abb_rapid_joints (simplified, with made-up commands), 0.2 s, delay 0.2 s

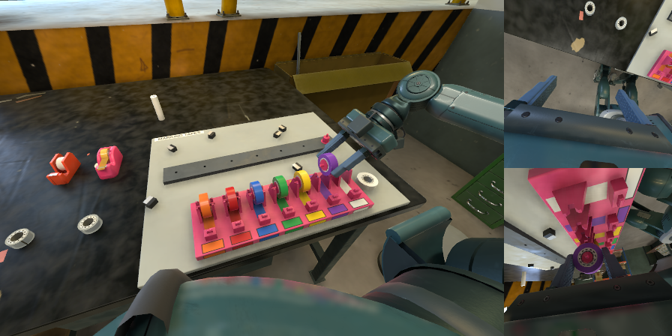R joints 118 96 -117 114 129 -77 -72, 343 -321 110, 5 70 -72, -100 8 0, 50. L joints 12 127 19 114 -43 100 -150, 289 336 312, 0 0 -100, 0 -100 0, 110. Torso joints 267. Base. Head -22 45. Camera 105 -30 418, 66 -26 -70, -37 -93 0
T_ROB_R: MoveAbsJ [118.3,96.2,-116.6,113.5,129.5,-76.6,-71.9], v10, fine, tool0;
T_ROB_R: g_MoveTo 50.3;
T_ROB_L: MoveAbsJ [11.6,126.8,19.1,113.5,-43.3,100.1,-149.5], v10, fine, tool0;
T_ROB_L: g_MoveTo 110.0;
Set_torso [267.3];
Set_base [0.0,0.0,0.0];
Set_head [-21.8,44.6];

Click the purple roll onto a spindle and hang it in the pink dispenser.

T_ROB_R: MoveAbsJ [117.2,96.3,-117.3,113.8,128.6,-75.2,-72.1], v30, fine, tool0;
T_ROB_R: g_MoveTo 40.7;
Set_base [-0.1,-0.1,0.0];
